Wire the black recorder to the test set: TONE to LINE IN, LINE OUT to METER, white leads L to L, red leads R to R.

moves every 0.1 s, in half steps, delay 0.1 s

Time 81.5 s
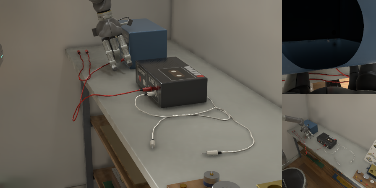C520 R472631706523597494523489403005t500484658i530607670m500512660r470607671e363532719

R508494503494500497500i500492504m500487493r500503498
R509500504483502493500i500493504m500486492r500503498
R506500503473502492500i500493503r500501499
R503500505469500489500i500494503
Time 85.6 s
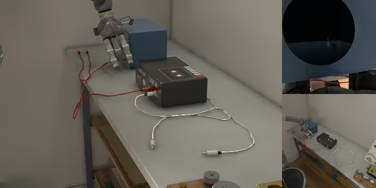C520 R473632707523597494523488404000t500486659i530609669m500509659r470614666e364532719

R502500499i500503498m500495498r500498501
R499500498t500505497i500501500m500494497r500495503
R498502496i500499501m500493497r500494504
Rt500506496i500496502r500495504
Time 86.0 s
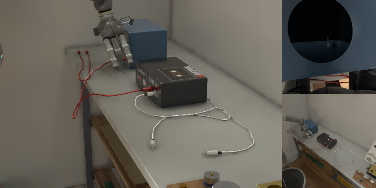C520 R473632706523597494523489403000t500486659i530612667m500509659r470612666e364532719

Ri500497502m500492496r500496503
R499500498t500504497m500496498r500498502
Ri500502499r500501499
hold
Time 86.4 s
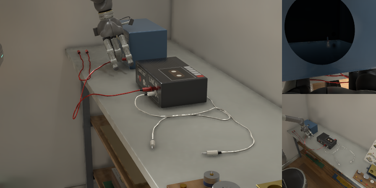C520 R473632706523597494523489403000t500485659i530610668m500509659r470610668e364532719

Ri500503498r500503498
R502500499t500502498i500505496m500499499r500506496
Rt500497499i500510492m500505500r500510493
R503500501t500494500i500512490m500509501r500512491
Rt500494500i500510492m500510501
Rt500494500
